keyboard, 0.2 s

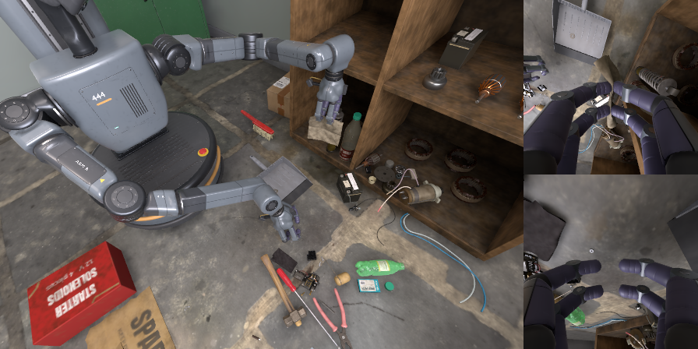R 53 964 434, 37 93 0, 2 -1 100, 24, tips 22 -22 156, 22 21 156, -22 22 156, -22 -21 156. L 203 648 754, 0 100 0, 49 0 87, 0, tips 22 10 173, 22 -7 171, -22 -8 172, -22 9 172. Camera 1019, -7 80 60, 100 9 0

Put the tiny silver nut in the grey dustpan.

R> d5 f8 s26 e1 x1
